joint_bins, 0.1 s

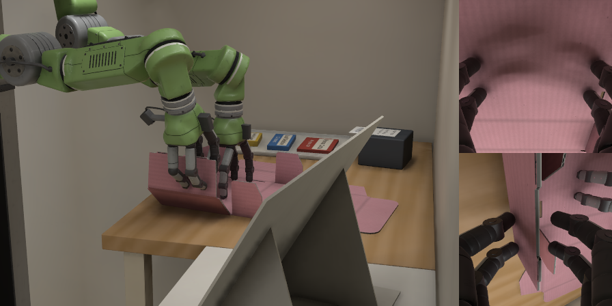R joints 7 1 77 24 65 -122 -47, 576 -163 92, 8 38 -92, 7 92 38, 36, tips 19 -28 147, 18 24 147, -18 22 147, -18 -28 147. L joints -20 13 51 32 40 -118 -36, 565 25 16, 1 0 -100, 9 100 0, 114, tips 19 65 147, 18 -65 147, -18 -64 147, -18 65 147. Torso joints 706. Base. Camera 1074 -1336 464, -34 91 -25, 94 35 0

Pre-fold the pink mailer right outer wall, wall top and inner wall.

127 134 123 127 123 131 127 53 128 129 128 128 127 128 128 127 128 128 129 128 128 128 128 128 128 128 128 239 128 128 128 128 128 128 128 128 128 128 128 128 128 128 128 128
